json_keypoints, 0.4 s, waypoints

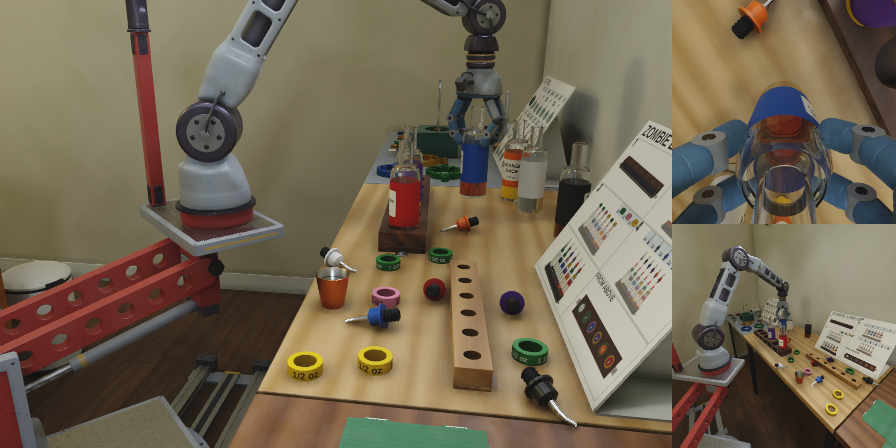R 787 -312 180, 2 0 -100, -27 96 0, 39, tips 19 -27 145, 18 28 146, -18 27 146, -18 -27 146. Base. Camera -188 -1155 400, 55 77 -31, 81 -58 -1
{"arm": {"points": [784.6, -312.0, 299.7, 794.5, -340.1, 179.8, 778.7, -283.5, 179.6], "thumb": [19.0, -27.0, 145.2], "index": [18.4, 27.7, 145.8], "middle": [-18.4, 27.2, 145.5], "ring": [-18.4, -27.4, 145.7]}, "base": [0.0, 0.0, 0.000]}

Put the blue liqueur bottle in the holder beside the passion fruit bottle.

{"arm": {"points": [710.2, -197.4, 311.2, 727.0, -212.4, 191.3, 696.6, -180.3, 191.1], "thumb": [18.0, 5.5, 129.9], "index": [18.4, -18.9, 120.1], "middle": [-18.4, -18.8, 120.5], "ring": [-18.4, 19.3, 120.0]}, "base": [0.0, 0.1, 0.000]}
